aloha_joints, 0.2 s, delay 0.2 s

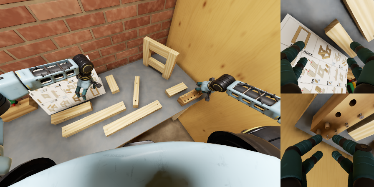R joints -25 76 0 106 46 -50 -36, 443 -491 873, 43 -20 -88, 42 91 0, 17, tips 19 -17 131, 19 17 131, -19 17 131, -19 -17 131. L joints 83 44 -102 91 73 -91 25, 492 282 925, -4 35 -94, -90 39 18, 84, tips 18 50 131, 19 -50 131, -19 -50 131, -19 50 131. Torso joints 764. Base. Camera 121 -10 1449, 51 -7 -86, -13 -99 0
[1.449, 0.763, -1.777, 1.591, 1.267, -1.581, 0.439, 0.75, 0.018, 0.050, 0.131, 0.019, -0.050, 0.131, -0.019, -0.050, 0.131, -0.019, 0.050, 0.131, -0.442, 1.335, 0.007, 1.854, 0.806, -0.881, -0.630, 0.16, 0.019, -0.017, 0.131, 0.019, 0.017, 0.131, -0.019, 0.017, 0.131, -0.019, -0.017, 0.131, 0.764, 0.000, 0.000, 0.000]

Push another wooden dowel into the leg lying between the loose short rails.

[1.449, 0.762, -1.777, 1.591, 1.267, -1.581, 0.439, 0.75, 0.018, 0.050, 0.131, 0.019, -0.050, 0.131, -0.019, -0.050, 0.131, -0.019, 0.050, 0.131, -0.422, 1.322, -0.019, 1.846, 0.792, -0.877, -0.632, 0.16, 0.019, -0.017, 0.131, 0.019, 0.017, 0.131, -0.019, 0.017, 0.131, -0.019, -0.017, 0.131, 0.764, 0.000, 0.000, 0.000]
